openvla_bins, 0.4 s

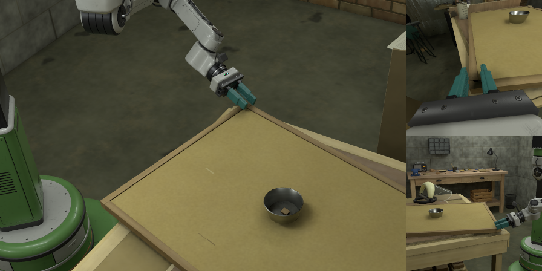R 137 -103 1979, 66 66 -36, -72 42 -55, 29. Camera 1258, -8 -76 -64

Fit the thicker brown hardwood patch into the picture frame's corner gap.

127 122 124 133 126 129 79
